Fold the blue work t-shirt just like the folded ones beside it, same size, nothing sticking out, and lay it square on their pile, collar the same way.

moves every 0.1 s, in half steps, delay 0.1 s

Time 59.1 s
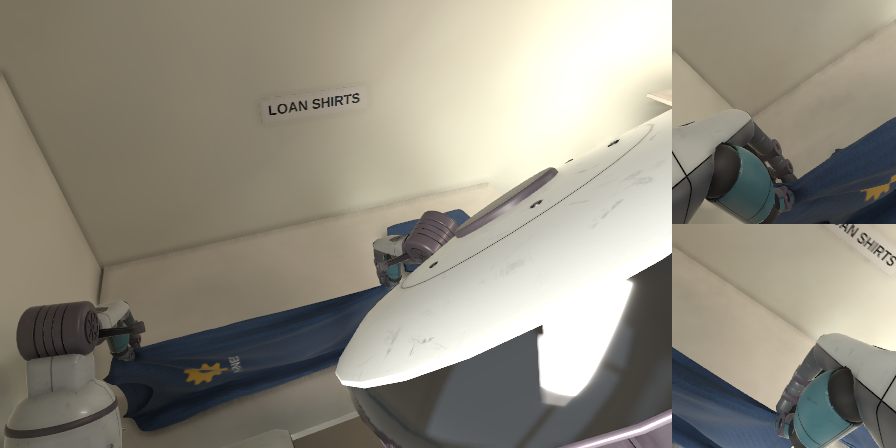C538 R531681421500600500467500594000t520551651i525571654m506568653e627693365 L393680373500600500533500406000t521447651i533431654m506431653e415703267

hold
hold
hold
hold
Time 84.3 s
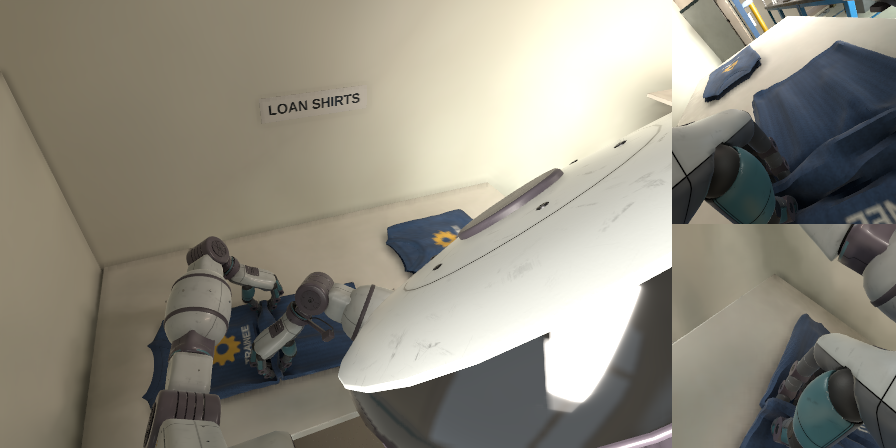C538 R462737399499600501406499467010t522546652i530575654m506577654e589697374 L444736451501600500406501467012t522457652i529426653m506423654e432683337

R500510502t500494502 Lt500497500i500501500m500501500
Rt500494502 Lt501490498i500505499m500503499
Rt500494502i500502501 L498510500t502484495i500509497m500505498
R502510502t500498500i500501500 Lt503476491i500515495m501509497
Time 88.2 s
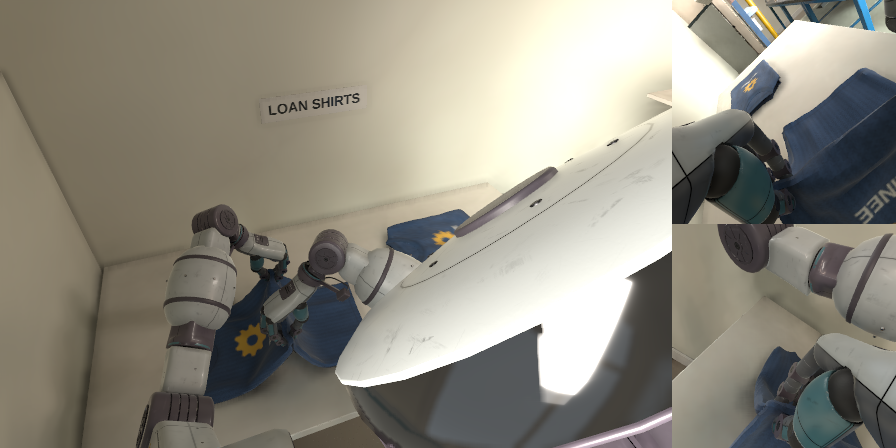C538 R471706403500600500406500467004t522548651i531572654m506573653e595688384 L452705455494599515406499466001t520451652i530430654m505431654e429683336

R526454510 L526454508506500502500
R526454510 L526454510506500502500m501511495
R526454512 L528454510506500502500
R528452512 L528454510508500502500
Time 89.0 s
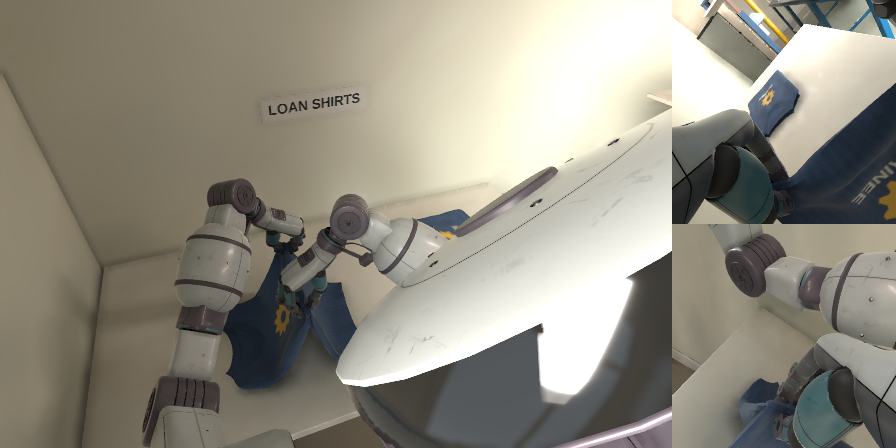C538 R482686408500600500406500467004t522548651i531572654m506573653e602679390 L464684459490596525406499466001t518452652i525430654m505431654e430678341

R524452510 L524454508504502500500
R526452510 L524452510504500500500
R526454510 L526452510504500500500e500476520
R524454510 L526454510504500502500e486468518
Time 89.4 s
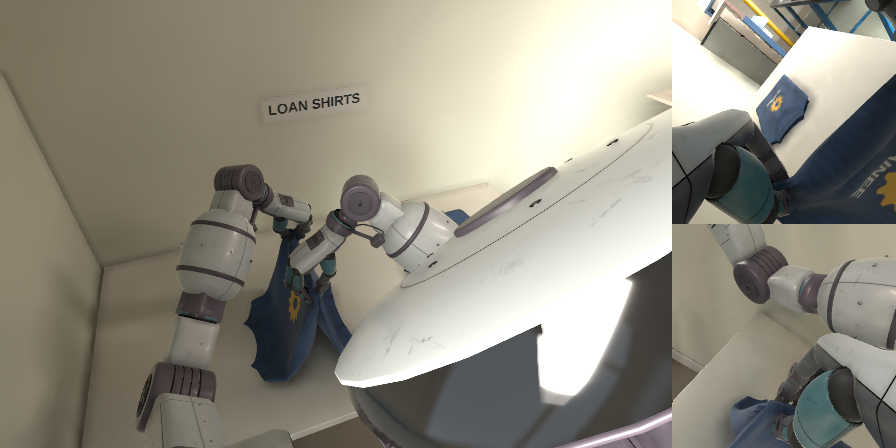C538 R487676410500600500406500467004t522548651i531572654m506573653e604674393 L469675461490595528406499467001t518452652i525430654m505431654e429674345

R522452510 L522454510504500502500e484464518
R522456510 L522456508e496472518
R522456510 L522456508504500500500
R524458510 L524458508e500476518
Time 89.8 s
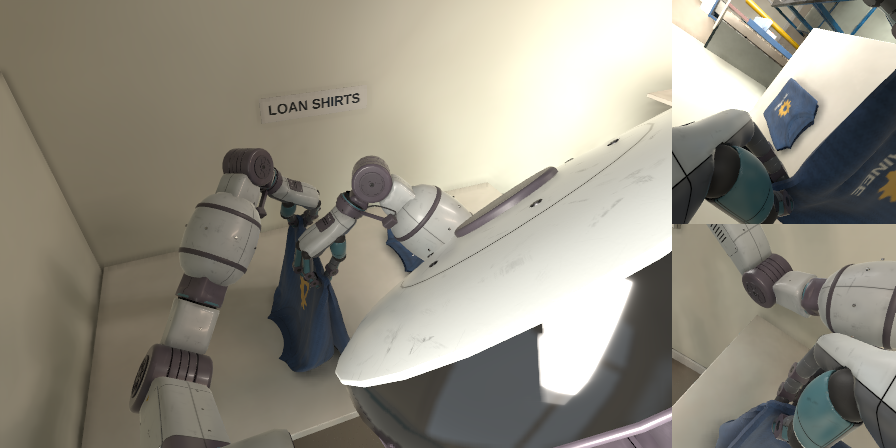C538 R493665412500600500406500467004t522548651i531572654m506573653e606669396 L475664463488594531406499466001t518452652i525430654m505431654e428667349

R524458510 L524458508504500500500e486464516
R522458508 L520460508e486460516
R520460508 L518462508504500500500
R518462508 L520464508
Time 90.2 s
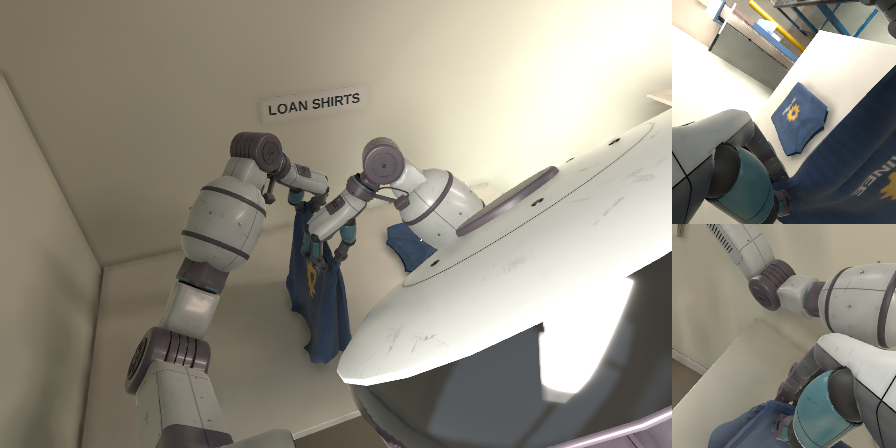C538 R498656414500600500406500467004t522548651i531572654m506573653e608665398 L480655465488594533406499466001t518452652i525430654m505431654e426660353

R518464508 L520464508502500502500e502474518
R520464508 L520464508504500502500e486462514
R518466508 L518468506e484462510
R516468506 L514470506502500500500
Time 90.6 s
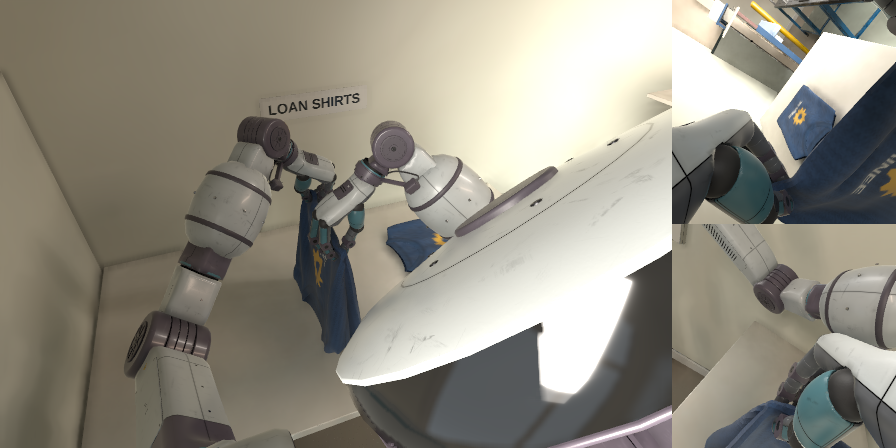C538 R502648416500600500406500467004t522548651i531572654m506573653e609661401 L484647467487593535406499466001t518452652i525430654m505431654e426654356

R516472506 L514470506502500500500
R516474506 L516472506504500500500
R514472506e510478510 L516474506
R512474506e516470510 L514476506
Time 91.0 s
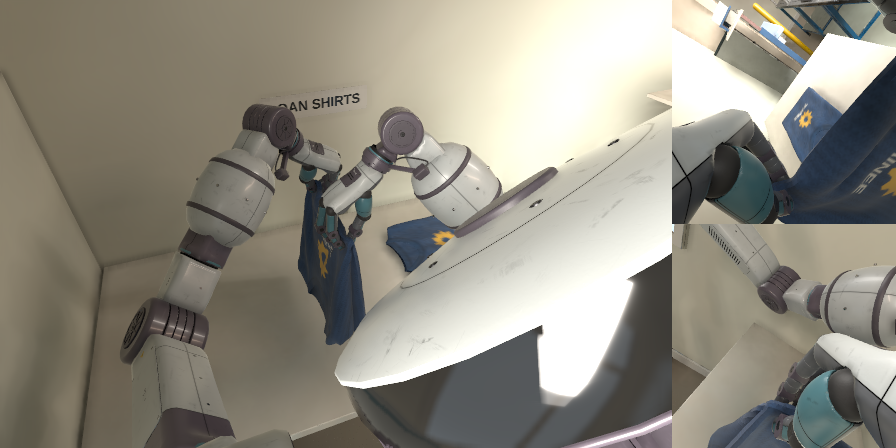C538 R506641417500600500406500467004t522548651i531572654m506573653e611657402 L487640468486592537406500466001t518452652i525430654m505431654e426649359

R512478504e520468508 L512478504502500502500
R510482502e518476506 L508482502
L504494500
R500500500
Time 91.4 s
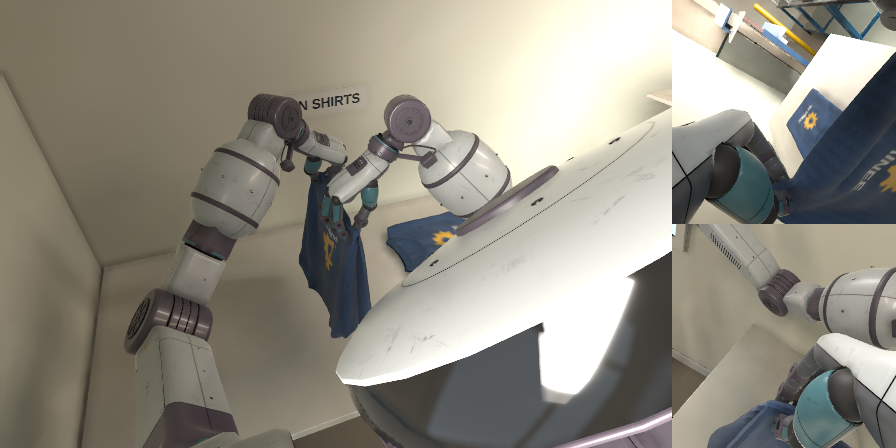C538 R508636418500600500406500467004t522548651i531572654m506573653e614651404 L490635469486591538406499466001t518452652i525430654m505431654e428646361

hold
hold
hold
hold
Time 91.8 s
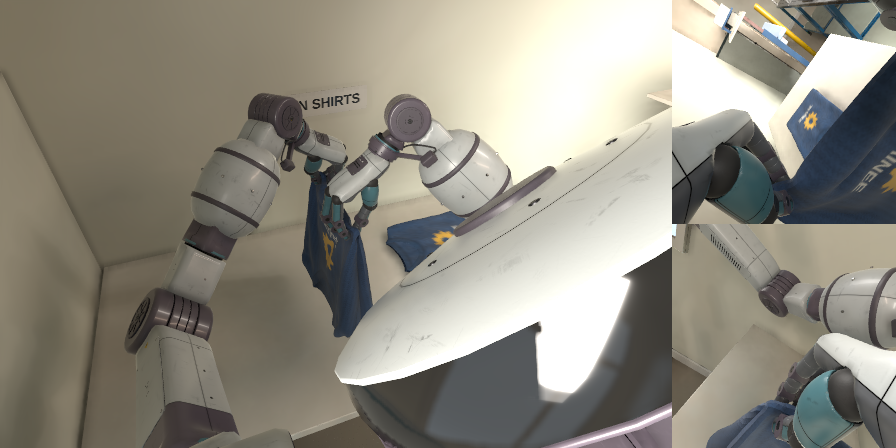C538 R508636418500600500406500467004t522548651i531572654m506573653e614651404 L490636469486591538406499466001t518452652i525430654m505431654e428646361

hold
hold
hold
hold
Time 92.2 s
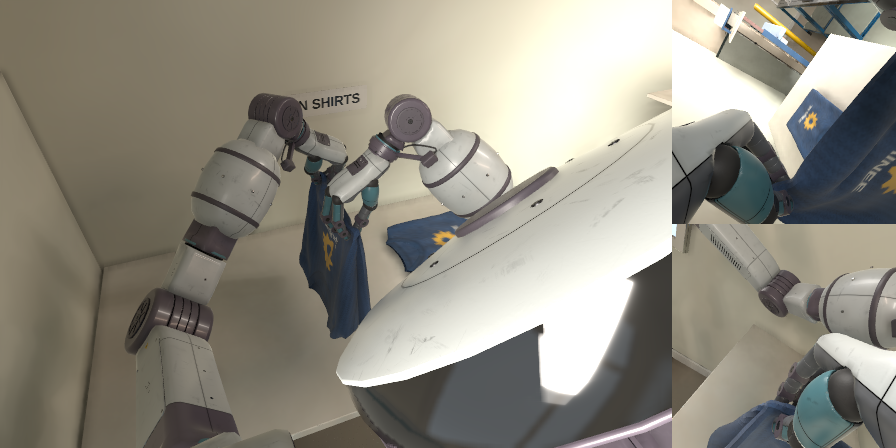C538 R508636418500600500406500467004t522548651i531572654m506573653e614651404 L490636469486591538406499466001t518452652i525430654m505431654e428646361

hold
hold
hold
hold
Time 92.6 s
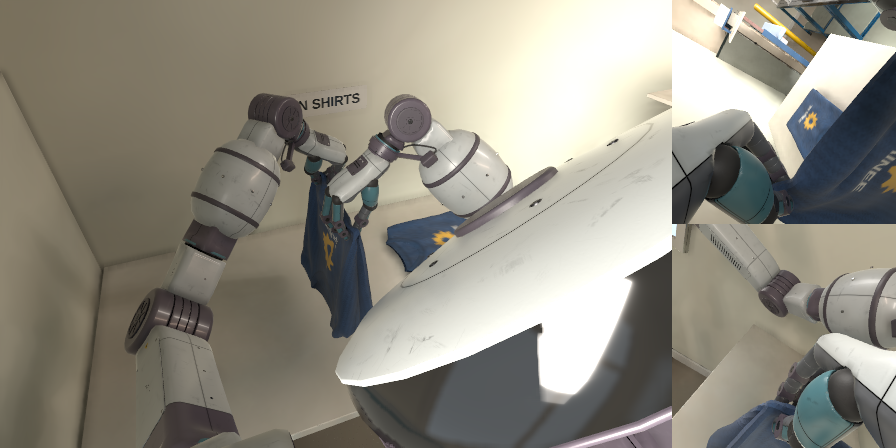C538 R508636418500600500406500467004t522548651i531572654m506573653e614651404 L490636469486591538406499466001t518452652i525430654m505431654e428646361

hold
hold
B502497500
B506491500
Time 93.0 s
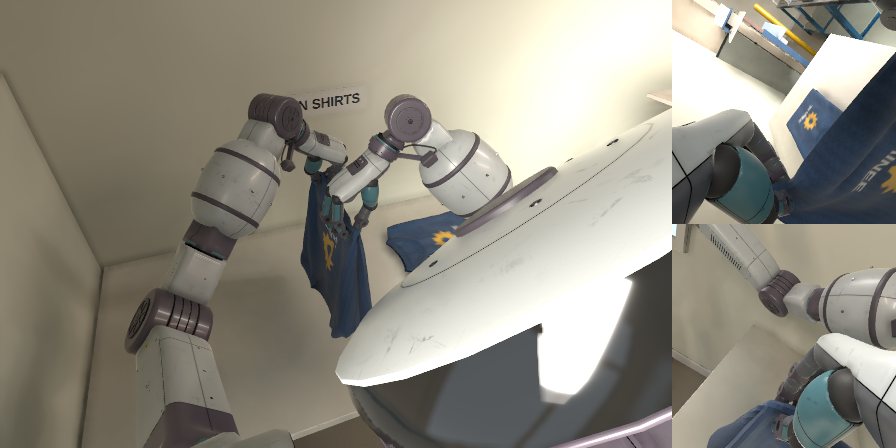C538 R508636418500600500406500467004t522548651i531572654m506573653e614651404 L490636469486591538406499466001t518452652i525430654m505431654e428646361

B509486500
R506502506 B512481500
B516476500
B519472500
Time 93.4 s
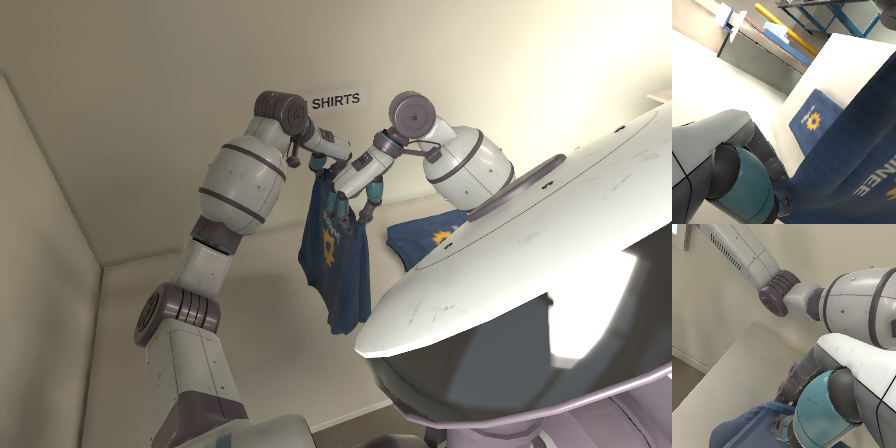C538 R512636423500600500406500467004t522548651i531572654m506573653e618651409 L493636474486591538406499466001t518452652i525430654m505431654e432646366

B520469501
B521466501
B523464501
B524464500
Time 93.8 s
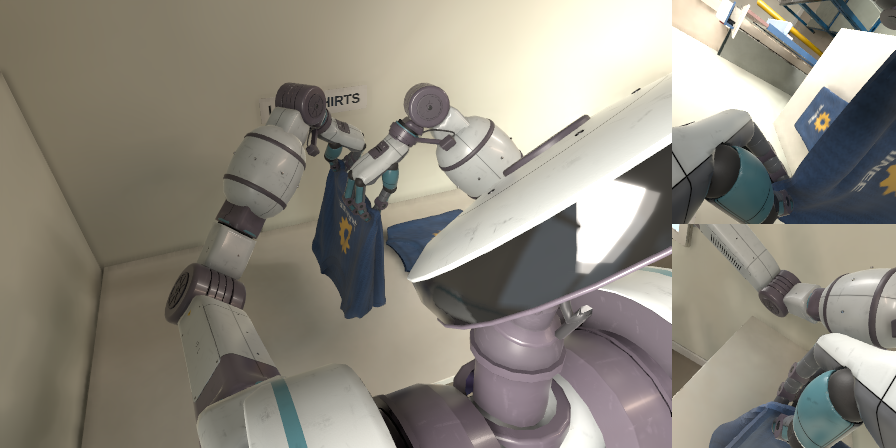C538 R521636435500600500406500467004t522548651i531572654m506573653e628651422 L503636487486591538406499466001t518452652i525430654m505431654e441646378

L502500502 B524464500
B523464500
B522465501
B521468501
